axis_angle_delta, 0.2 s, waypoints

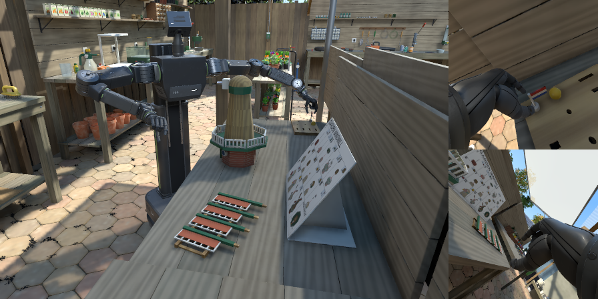R 537 -322 171, 72 -23 -66, 70 22 68, 28, tips 12 11 104, 13 68 105, 5 36 62, -8 34 55, -18 33 50. L 393 744 81, 26 -22 -94, -65 -76 0, 19, tips 12 -18 105, 13 -61 105, 5 -37 62, -8 -34 55, -18 -33 50. Base. Camera 1639 -751 582, -77 51 -38, 55 83 0

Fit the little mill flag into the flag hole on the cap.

right position: 0.0 0.0 0.0; rotation: 1.00 0.05 0.01 0.1; gripper: 2.8; thumb: -0.1 0.0 0.0; index: 0.0 0.1 0.0; middle: 0.0 0.0 0.0; ring: 0.0 0.0 0.0; little: 0.0 0.0 0.0
left position: 0.4 -0.3 -4.0; rotation: -0.81 0.32 0.48 0.1; gripper: 1.8; thumb: 0.0 0.0 0.0; index: 0.0 0.1 0.0; middle: 0.0 0.0 -0.1; ring: 0.0 0.0 0.0; little: 0.0 0.0 0.0
base: 0.0 0.0 0.0
